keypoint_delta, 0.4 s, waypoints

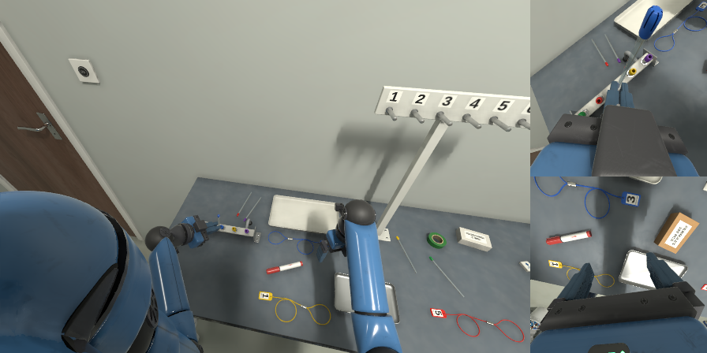R 223 713 375, -5 100 5, 97 3 24, 94. L -183 751 499, 55 60 58, 50 33 -80, 6. Base. Head 28 44. Camera 855, 0 70 71, 100 0 0

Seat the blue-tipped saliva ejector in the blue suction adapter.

R500500500 L508501507502503494498501502 B500500500
